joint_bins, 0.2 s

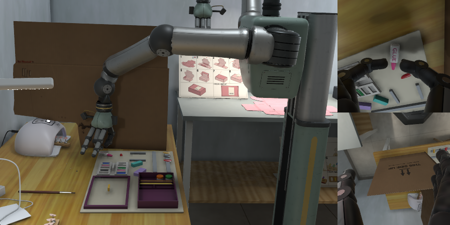R joints 9 135 43 139 -71 65 76, 279 -252 433, 0 0 -100, 0 100 0, 126, tips 0 -75 145, 23 74 147, 0 74 147, -23 74 147. L joints 95 -3 -129 54 -60 24 -140, 645 49 36, 2 3 -100, -37 -93 -4, 17, tips 0 18 129, 23 -103 129, 0 -16 130, -23 -100 131. Torso joints 685. Base. Camera 385 1426 565, 1 -96 -27, -100 -2 3

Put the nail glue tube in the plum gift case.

128 128 128 128 128 128 128 255 128 128 128 128 128 128 128 128 128 128 128 128 124 126 126 122 129 130 128 35 128 128 128 128 128 128 128 128 128 128 128 128 128 128 128 128
